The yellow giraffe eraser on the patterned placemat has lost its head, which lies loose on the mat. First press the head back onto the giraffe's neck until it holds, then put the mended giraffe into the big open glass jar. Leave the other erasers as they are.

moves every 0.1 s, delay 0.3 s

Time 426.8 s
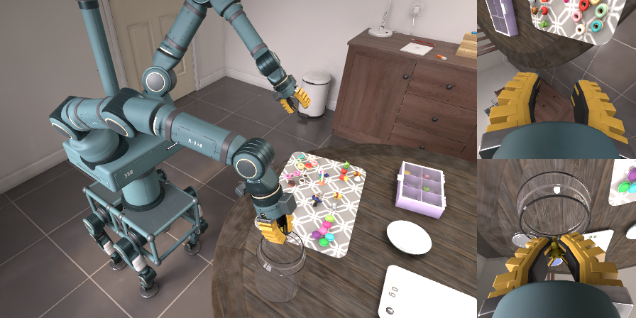C540 R525650361533592477556500583006e435603413 L557649505562577485435562545040e473562555

R507535495
R507531496
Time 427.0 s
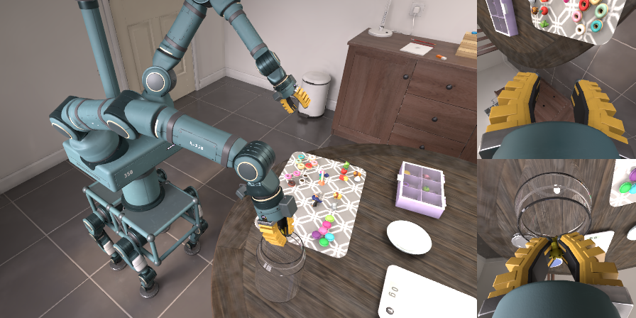C540 R526655361533592478556500583006e437606413 L557649505562577485435562545040e473562555

R506526496
R505519497
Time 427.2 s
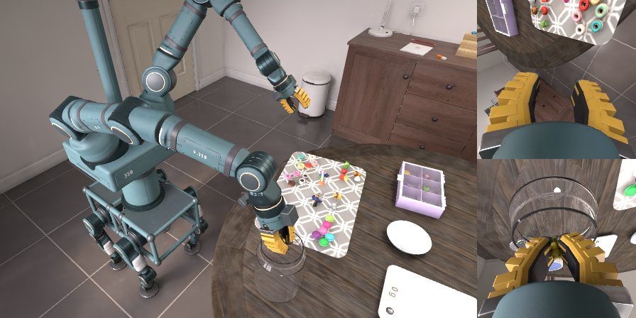C540 R527661360533592478556500583006e439612412 L557649505562577485435562545040e473562555

R503513498
R502508499500500500510
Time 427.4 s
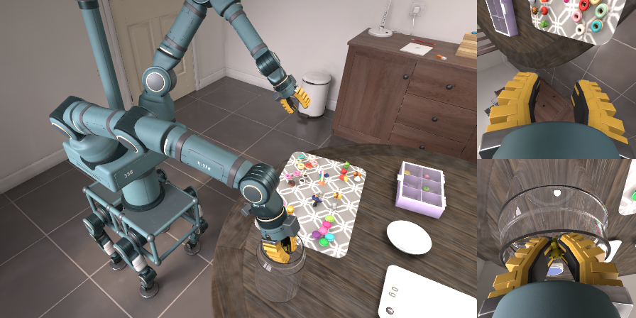C540 R529669359533592478556500583006e441617412 L557649505562577485435561545040e473562555

R501504499
hold
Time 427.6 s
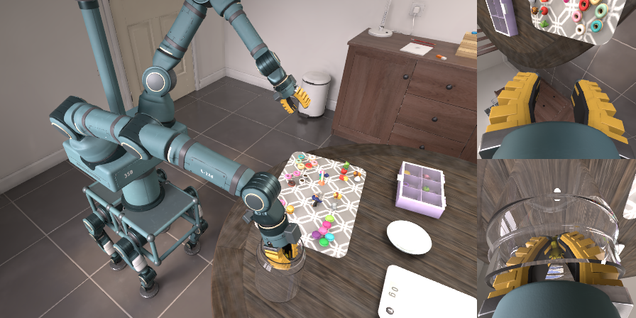C540 R530672358533592478556500583006e442621413 L557649505562577485435561545040e473562555

hold
hold
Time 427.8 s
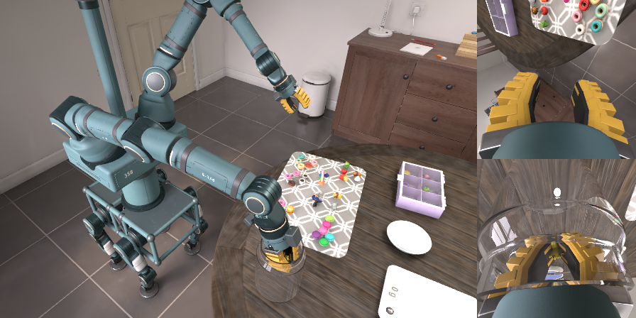C540 R530673358533592478556500583010e442623413 L557649505562577485435562545040e473562555

hold
hold
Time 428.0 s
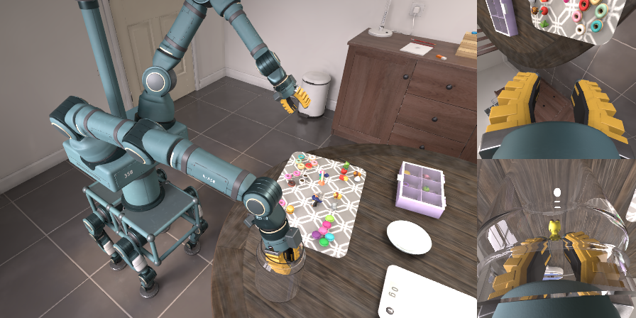C540 R530673358533592478556500583018e442623413 L557649505562577485435561545040e473562555

hold
hold
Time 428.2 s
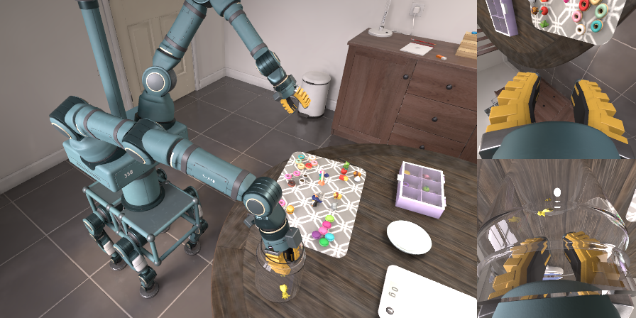C540 R530673358533592478556500583018e442623413 L557649505562577485435562545040e473562555

hold
hold
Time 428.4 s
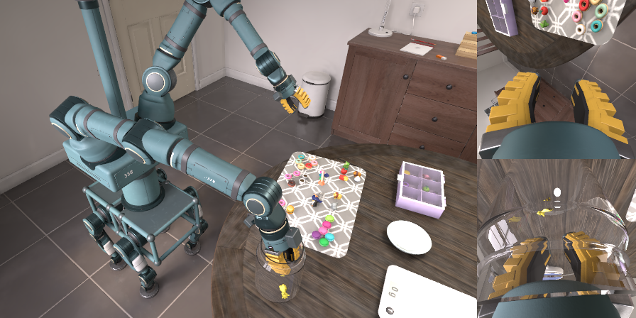C540 R530673358533592478556500583018e442623413 L557649505562577485435561545040e473562555

hold
hold
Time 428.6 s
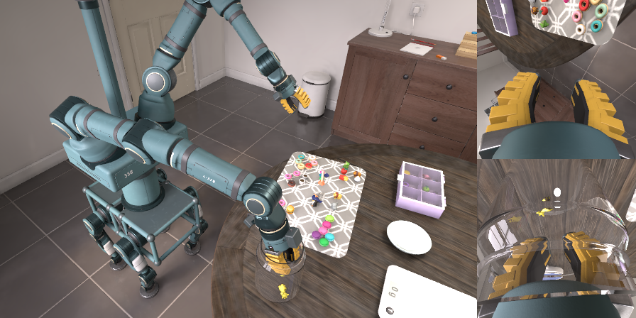C540 R530673358533592478556500583018e442623413 L557649505562577485435561545040e473562555

hold
R499497500500500500492
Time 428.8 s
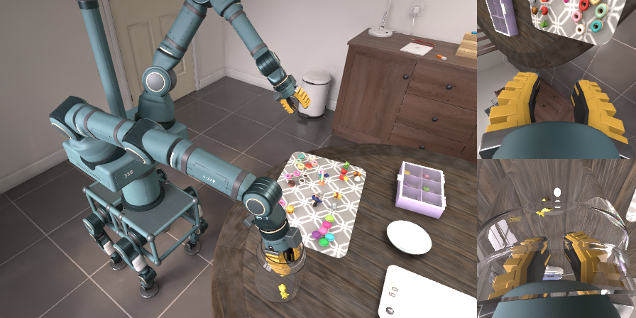C540 R530673358533592478556500583018e442623413 L557649505562577485435561545040e473562555

R498492501
R496484503
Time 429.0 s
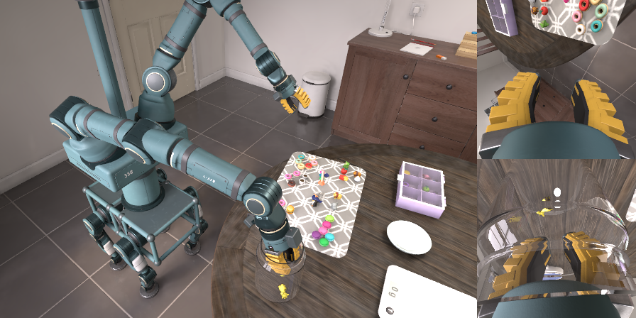C540 R530673358533592478556500583018e442623413 L557649505562577485435561545040e473562555

R493476505
R493465505
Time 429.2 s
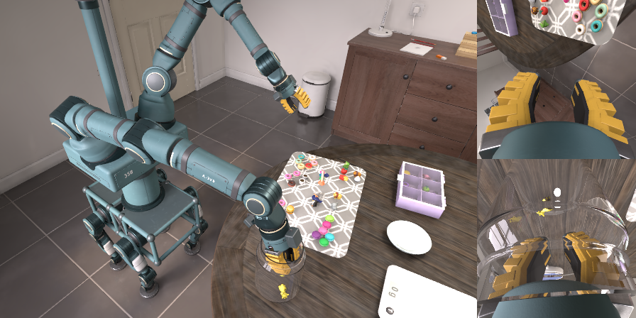C540 R530672358533592477556500583018e442621413 L557649505562577485435561545040e473562555

R494459505
R492458506499500499500
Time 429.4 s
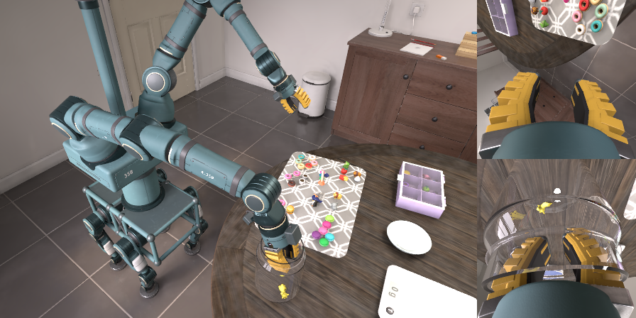C540 R529668359533592477556500583017e440614412 L557649505562577485435561545040e473562555

R488464508498500497507
R484472510496500494500
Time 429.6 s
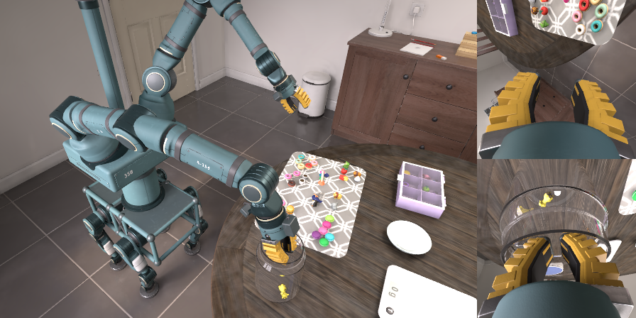C540 R528660360533592477556500583012e438608413 L557649505562577485435562545040e473562555

R481483513494500492500e466451502
R479488514494500491525e465454506
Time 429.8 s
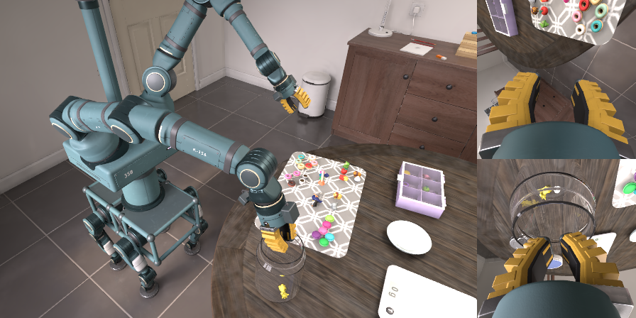C540 R526651361534591476556500583012e433599414 L558649505562577485435561545040e473562555

R475491517493500489500e466455514
R472493520491500487511
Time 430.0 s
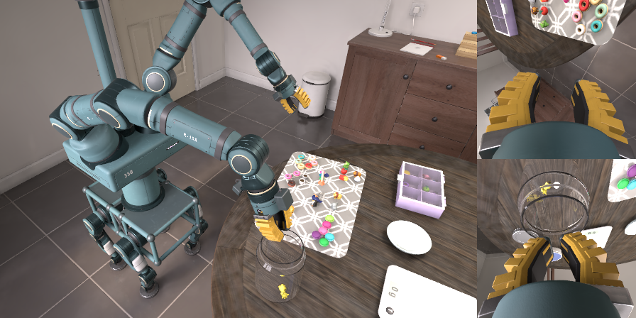C540 R522646363539588473556500583015e426588414 L557649505562577485435562545040e473562555

R473496520492499489500
R477499516495499492503
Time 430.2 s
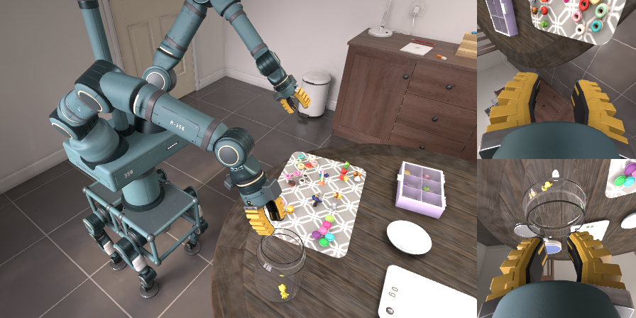C540 R517643366546583469556500583038e419578417 L557649505562577485435561545040e473562555

R484501510498500495500
R491500507499500498500
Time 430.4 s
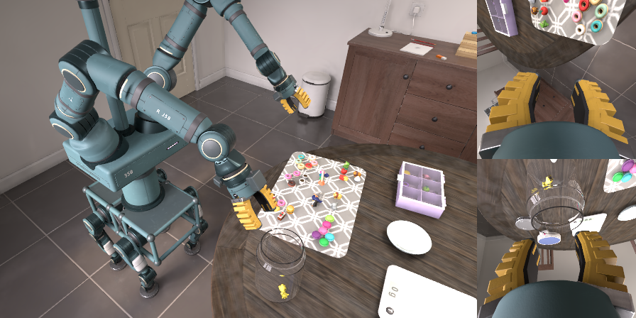C540 R511642371554576463556500583050e413570423 L557649505562577485435561545040e473562555

R496500503
R499501501
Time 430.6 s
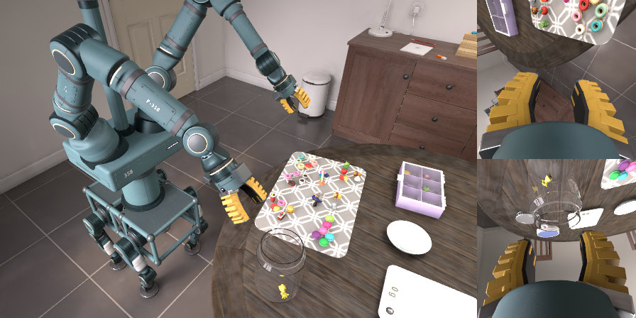C540 R506642374558571461556500583054e411566427 L557649505562577485435561545040e473562555

hold
hold
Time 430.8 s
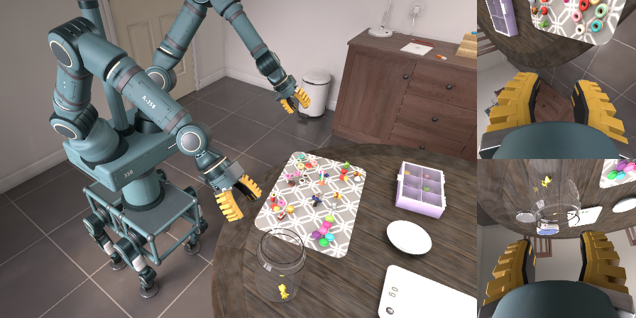C540 R505642375559570461556500583054e411565428 L557649505562577485435561545040e473562555

hold
hold
